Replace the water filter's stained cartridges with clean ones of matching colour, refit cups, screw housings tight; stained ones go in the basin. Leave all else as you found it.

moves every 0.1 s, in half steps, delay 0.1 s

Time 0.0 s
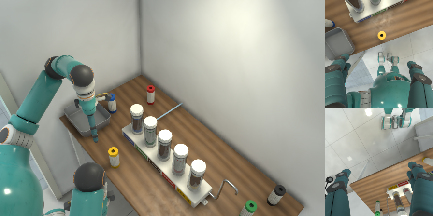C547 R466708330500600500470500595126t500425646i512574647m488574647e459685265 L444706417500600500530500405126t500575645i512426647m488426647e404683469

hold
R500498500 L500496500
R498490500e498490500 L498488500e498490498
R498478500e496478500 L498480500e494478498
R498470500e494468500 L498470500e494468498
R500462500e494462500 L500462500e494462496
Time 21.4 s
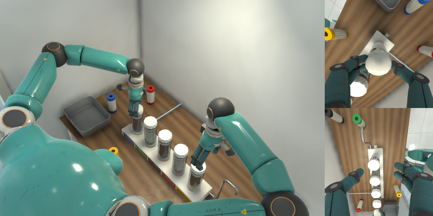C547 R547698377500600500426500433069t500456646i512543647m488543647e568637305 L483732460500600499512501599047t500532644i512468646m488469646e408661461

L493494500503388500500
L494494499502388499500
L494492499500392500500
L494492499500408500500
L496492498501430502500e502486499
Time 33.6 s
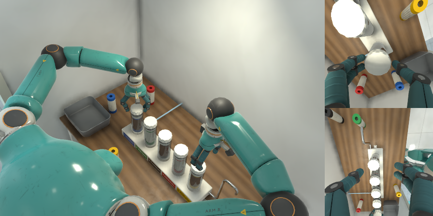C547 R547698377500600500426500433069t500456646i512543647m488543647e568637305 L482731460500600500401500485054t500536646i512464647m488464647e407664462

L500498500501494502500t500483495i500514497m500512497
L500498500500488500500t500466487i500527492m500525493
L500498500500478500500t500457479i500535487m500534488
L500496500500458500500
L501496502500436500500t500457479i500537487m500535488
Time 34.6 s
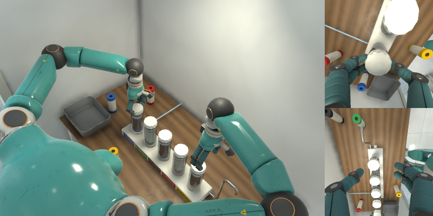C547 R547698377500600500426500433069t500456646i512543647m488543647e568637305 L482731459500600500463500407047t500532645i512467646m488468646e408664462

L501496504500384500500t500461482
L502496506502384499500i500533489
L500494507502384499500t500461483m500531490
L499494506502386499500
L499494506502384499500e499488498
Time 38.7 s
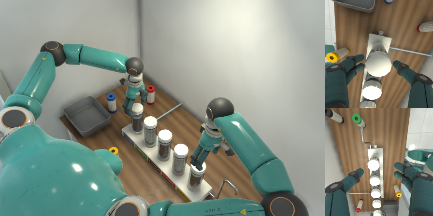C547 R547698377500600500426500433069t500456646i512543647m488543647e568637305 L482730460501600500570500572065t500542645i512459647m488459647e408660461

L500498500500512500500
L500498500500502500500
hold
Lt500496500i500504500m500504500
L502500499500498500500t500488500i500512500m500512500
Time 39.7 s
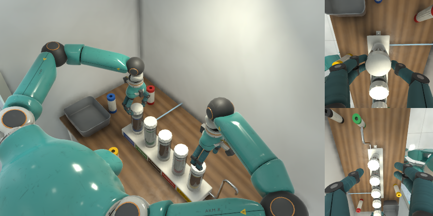C547 R547698377500600500426500433069t500456646i512543647m488543647e568637305 L483730460500600500579500562049t500533645i512467647m488466646e408661461

L502496499500458500500t500459480i500534488e503490498
L502494499498438501500t500458479i500537487m500538487
L502492499498420501500t500459480i500536487m500537487
L502492499499406498500
L502492499499400498500t500460481i500535488m500536488
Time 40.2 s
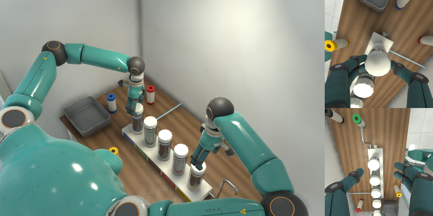C547 R547698377500600500426500433069t500456646i512543647m488543647e568637305 L483730460499600499535502594047t500531644i512468646m488467646e409659461

L503492498499400498500
L504490499499400498500
L504490499500402497500t500461482i500533488m500534488e499484498
L504492499500400497500
L506492501500402497500t500462483i500533489
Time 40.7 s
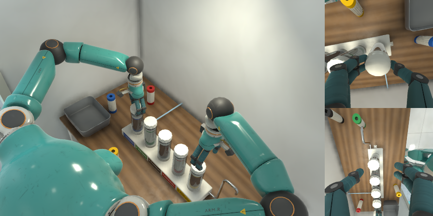C547 R547698377500600500426500433069t500456646i512543647m488543647e568637305 L482730460501600498445502583047t500531644i512468647m488467647e408658461

L503494500500416500500
L499500498500436500500
L499500498499464498500
hold
L500500500
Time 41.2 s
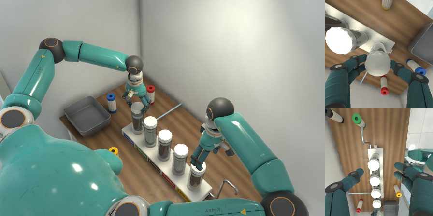C547 R547698377500600500426500433069t500456646i512543647m488543647e568637305 L483729460502600499408502539047t500531644i512468647m488467646e408656461

hold
L500498500
L500484500
L500468500
L500446500
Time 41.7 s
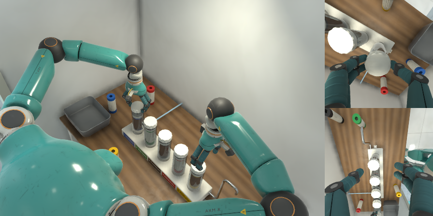C547 R547698377500600500426500433069t500456646i512543647m488543647e568637305 L483727460502600499408503539047t500531644i512468647m488467646e408656460

L500430500
L500422500
L500424500
L500422500
L499424498500502500500
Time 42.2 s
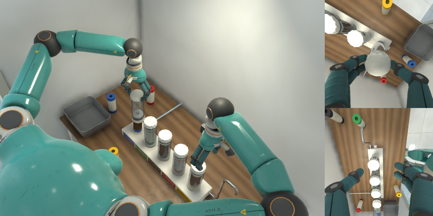C547 R547698377500600500426500433069t500456646i512543647m488543647e568637305 L483707460502600499408503539047t500531644i512468647m488467646e406648459

L493428498501514502500
L482438499501530502500
L463462497500546500500e468482497
L445486496500556500500
L431500494501564502500
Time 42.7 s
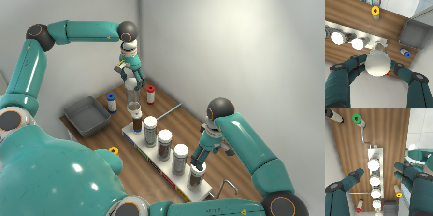C547 R547698377500600500426500433069t500456646i512543647m488543647e568637305 L477692460502600499422502563047t500531644i512468647m488467646e403641457

L430502492500566503500
L449510495500556503500
L466526498498548501500
L470552497498560501500
L463576497501580502500
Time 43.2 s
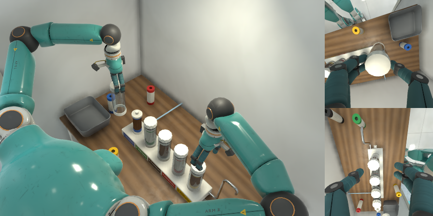C547 R547698377500600500426500433069t500456646i512543647m488543647e568637305 L462697458501600498466502594047t500531644i512468647m488467646e388643457

L455590496501594502500
L453596497498602501500e457536499
L460600497498606501500e467536499
L468604497498600501500e477540502
L480600497498570501500e492542506
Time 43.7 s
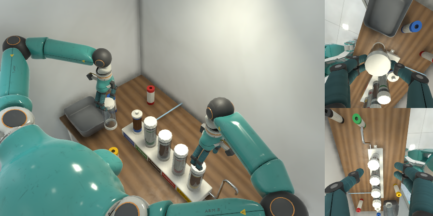C547 R547698377500600500426500433069t500456646i512543647m488543647e568637305 L451723457499600499555502584047t500531644i512468647m488467646e378653458

L493590500498538501500e502538506
L498566501500516500500
L500542500
L499530498
L500518500
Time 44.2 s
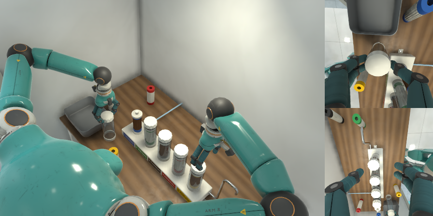C547 R547698377500600500426500433069t500456646i512543647m488543647e568637305 L449742457498600499575502566047t500531644i512468647m488467646e378663459

hold
L500502500
hold
hold
L500500500
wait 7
R493502510 Lt500473491i500523494m500525493
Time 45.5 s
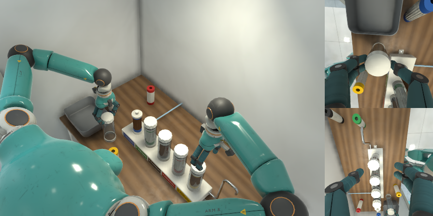C547 R547698377500600500426500433069t500456646i512543647m488543647e568637305 L449743457498600499574502567047t500531644i512468647m488467646e378664459

R482506523 L500502500500498500500t500492498i500507499m500507499
R465512543 Lt500501500i500499500m500499500
R452518563 L501500502500498500500t500502500i500498500m500498500
R442520576 Lt500503500i500497500m500497500
R437522579 L500498500t500504500i500496500m500496500
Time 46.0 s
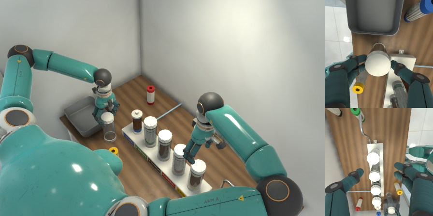C547 R540701386500600500426500433069t500456646i512543647m488543647e568637317 L449743457498600499574502568051t500534645i512466647m488465647e378664459

R435522580e475500601 L500484500t500511501i500491500m500491500
R437522579501500502500e467500597 L498468504t500509501m500493500
R437522579 L494446515i500495500m500496500
R437524579 L489428526
R435524580 L483422545
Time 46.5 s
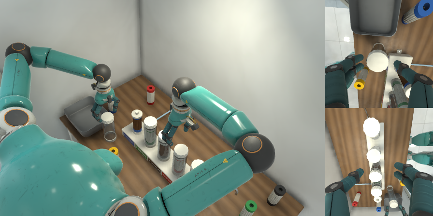C547 R523707408500600500426500433069t500456646i512543647m488543647e560638345 L449736459498600499573502568069t500543645i512457647m488457647e377660459

R435522580 L476424562502500499500
R435522580 L471426571
R437522579 L468426574500502497500
R437524579 L472428573
R437524579 L474436566
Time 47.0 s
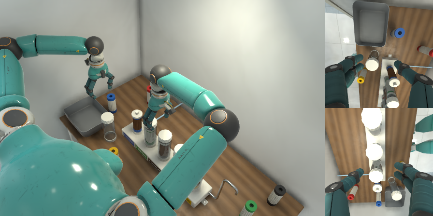C547 R505713430500600500426500433069t500456646i512543647m488543647e544643368 L442715475500600500574500567070t500544645i512457647m488457647e370653455

R438522581501502502500 L481452549
R438522581 L487470530
R440522574500500500500 L495486514
R447520566
R461514549 L500500500
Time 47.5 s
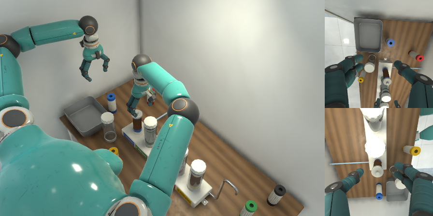C547 R488719452500600499425499434069t500456646i512543647m488543647e520653386 L438704487500600499574500567070t500544645i512457647m488457647e370650455

R478508531
R491502514
R498500504
hold
hold
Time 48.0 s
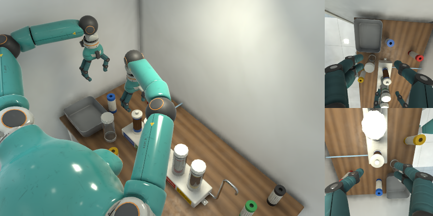C547 R482721460500600500425500433069t500456646i512543647m488543647e507658390 L438704487500600500574500567070t500544645i512457647m488457647e370650455

R503512500t500504500i500496500m500496500
R504526502t500509499i500493499m500493499
R505546504t500503500i500497500m500497500
R506560505t500511498i500492499m500492499
R507558502t500498500i500501500m500501500
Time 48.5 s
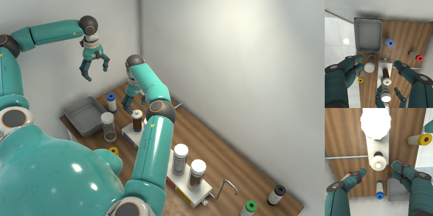C547 R483729460500600500425500433059t500462645i512538646m488538646e507661390 L438704487500600500574500567070t500544645i512457647m488457647e370650455

R504544502
R501530502
R500522500502500499500
R500512500
hold
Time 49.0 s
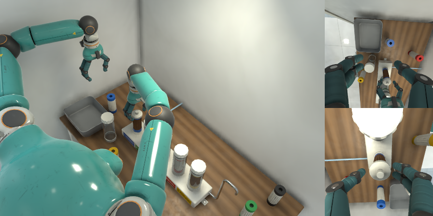C547 R484739461500600500426500433061t500461645i512539646m488539646e506668391 L438704487500600500574500567070t500544645i512457647m488457647e370650455

hold
Rt500504500i500496500m500496500
Rt500512500i500488500m500488500
hold
Rt500512500i500488500m500488500
Rt500502500i500499500m500499500
Rt500508498i500496499m500495499
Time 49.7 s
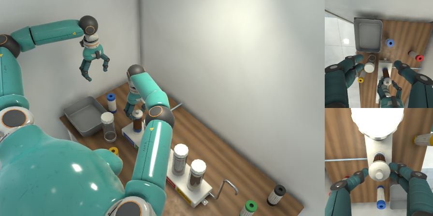C547 R484739461500600500425500433043t500469646i512530647m488530647e506668391 L438704487500600500574500567070t500544645i512457647m488457647e370650455

Rt500515495i500491497m500490497
Rt500517495i500488497m500487497
R500496500t500518495i500485497m500485497 L502500499
R500486500 L507500490498500497500
R500474500 L519502476492500493500
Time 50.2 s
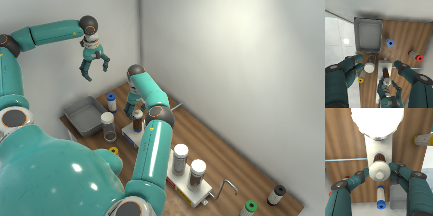C547 R484739461500600500425500433041t500471645i512529646m488529646e507668391 L438704487500600500574500567070t500544645i512457647m488457647e370650455

R500464497 L535506454486500488500
R498456491 L550508433481502481500e501502502
R493454478 L559508422476500478500e501504502
R487456460 L561508418473500477500e502510503
R488458437 L564508415472500476500
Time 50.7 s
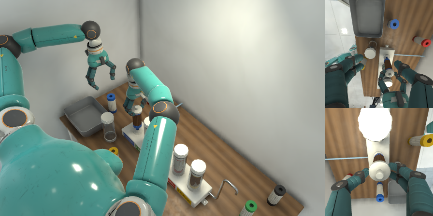C547 R483729458500600500425500433041t500471645i512529647m488529647e511661390 L449706473513598486574500567070t500544645i512457647m488457647e371651455

R491466414 L564512415472500476500
R504466405e576442458 L566510414474500475500
R519466401 L564508415474500475500
R532466402 L564510415474500475500
R541464407 L564510415474502475500
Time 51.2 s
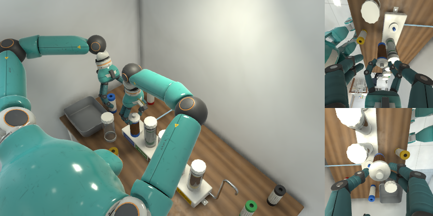C547 R483719436500600501425501434041t500471645i512529647m488529647e530646380 L467708448534586462574500567070t500544645i512457647m488457647e373657457

R549466412 L564510415473502477500e526532511
R556466414 L565512417473500477500e530536510
R557468423 L561510420475500476500
R553472431 L555510427477500479500
R539480451 L540508446484500485500
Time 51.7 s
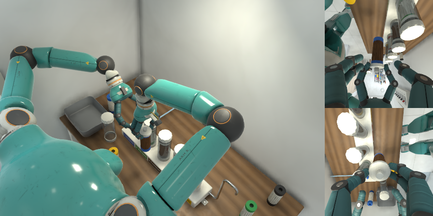C547 R496710412500600501425501434041t500471645i512529647m488529647e549636360 L485710425551565443575500567070t500544645i512457647m488457647e380667460

R524486472 L525504467490500490500
R510494487 L512502486
hold
L498500501499500498500
R500500500
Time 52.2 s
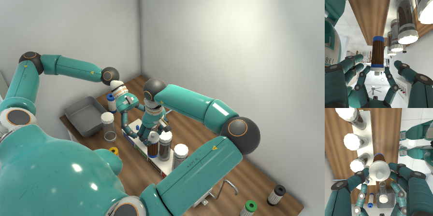C547 R502706404500600500425500434041t500471645i512529647m488529647e554634352 L491710416556555438575500567070t500544645i512457647m488457647e385673461

hold
L502502499
L505506494
L510510487
L521520475
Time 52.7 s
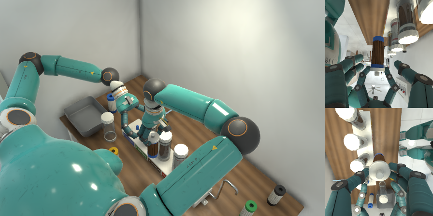C547 R502707404500600500425500434041t500471645i512529647m488529647e554634352 L492711416556555438575499567070t500544645i512457647m488457647e385673461

L529530466
L534534462
L533532463
L524524472
L515514484
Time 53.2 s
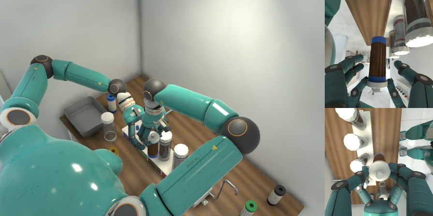C547 R502707404500600500425500434041t500471645i512529647m488529647e554634352 L499719407556554437575500566070t500544645i512457647m488457647e395677462

L507506492
hold
hold
hold
Rt500528489i500477492m500477492 Lt500491500i500508500m500508500
Rt500541479i500466486m500466486 Lt500488500i500512500m500512500
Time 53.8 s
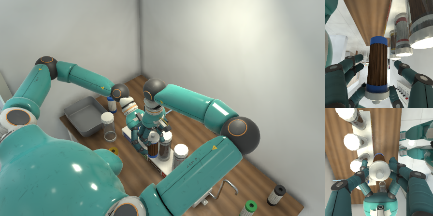C547 R502707404500600500425500434041t500471645i512529647m488529647e554634352 L502720404556554438575500567069t500544645i512457647m488457647e397678462

Rt500543477i500465485m500464485 Lt500488500i500512500m500512500
Rt500543476i500465485 Lt500488500i500512500m500512500
Rm500464485 Lt500488500i500512500m500512500
Rt500542477i500464485 Lt500494499i500505499m500505499
Lt500482494i500514496m500513496
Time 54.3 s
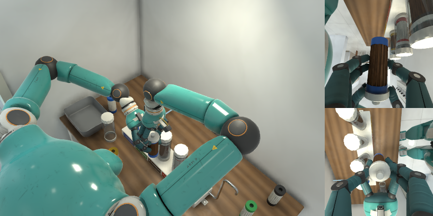C547 R502707404500600500425500434039t500473644i512528646m488528646e554634352 L501720404556554438575500567037t500527646i512472647m488474647e397678462

Lt500468484i500527490m500525491
Lt500459476i500534485m500532486
Li500534485
R500498500 L500502500t500459476i500536484m500534485
R502494499 L500506500
R500490500 L498512501t500460477i500537484
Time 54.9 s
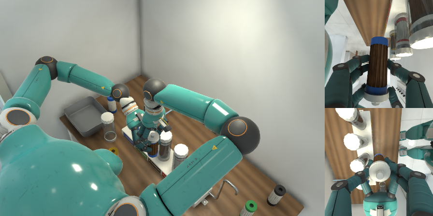C547 R502706404500600500425500433039t500473644i512528646m488529646e554634352 L502720404556555438575500567033t500524644i512473646m488475646e398678462

R500486500 L498516501
R500484500 L497518500
R500488500500500500500 L500512500
R500490500 L500510500
hold
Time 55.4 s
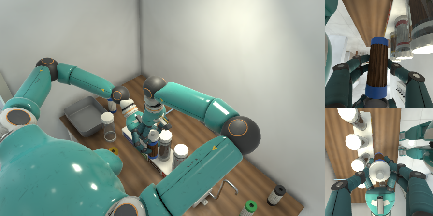C547 R502704404500600500425500433039t500473644i512528646m488528646e554633352 L501724404556554438575500567033t500524644i512473646m488475646e397680461

hold
L498500501
L492498509
L480496520501498502500
L461494539508498507500
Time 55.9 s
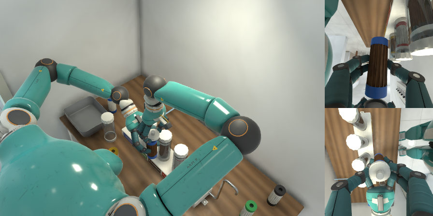C547 R502703404500600500425500433039t500473644i512528646m488528646e554633351 L500724406556555438574500567033t500524644i512473646m488475646e397680461

L446492555517500513500
L436488565527500520500
L431488568535500527500
L431488568537498530500
L431488571537498530500e473430490
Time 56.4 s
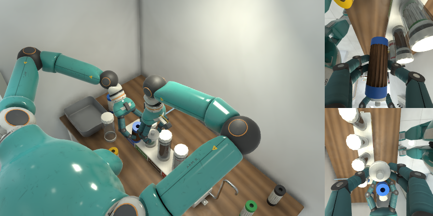C547 R502703404500600500425500433039t500473644i512528646m488528646e554633351 L484722422545576453574497567033t500524644i512473646m488475646e385667461

L431488571540498530500
L430490570540498530500
L430490570540500530500
L431490568537500530500
L430494570538498531500
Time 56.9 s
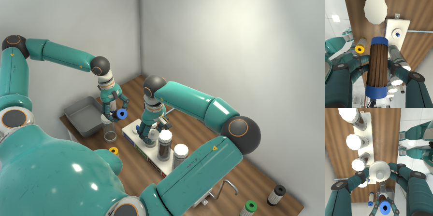C547 R502703404500600500425500433039t500473644i512528646m488528646e554633351 L464720443522597486575493566033t500524644i512473646m488475646e378653458

L430498570540498530500
L430500570540500530500e494480492
L431504568538500531500
L435514563537498530500
L438530561536498528500
